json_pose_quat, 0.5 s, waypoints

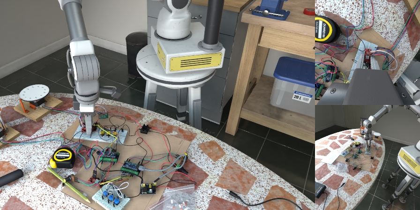R 376 307 27, 10 -17 -98, -11 -98 16, 19. Camera 313 984 625, -18 -77 -62, -97 22 1
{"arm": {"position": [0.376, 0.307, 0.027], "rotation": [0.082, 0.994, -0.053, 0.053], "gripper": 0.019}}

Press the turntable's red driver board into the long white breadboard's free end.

{"arm": {"position": [0.382, 0.305, 0.019], "rotation": [0.083, 0.995, 0.015, 0.061], "gripper": 0.009}}
